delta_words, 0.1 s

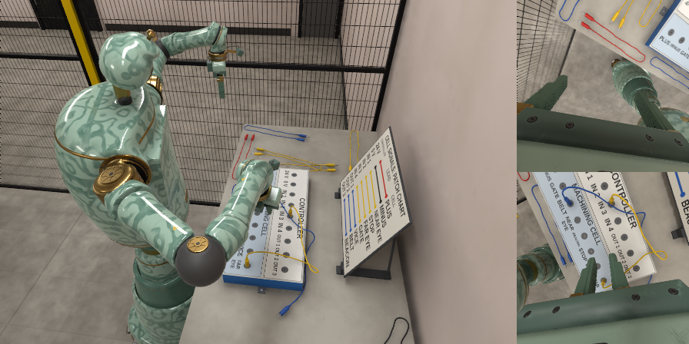R -1 796 724, 11 94 32, 95 0 -32, 21. L -163 699 1285, 0 100 0, 12 0 -99, 110. Base. Camera 1024, -2 67 74, 100 2 0

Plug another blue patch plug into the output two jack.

R right 14 near 53 tipnear 14 cw 6 tipleft 6 L right 0
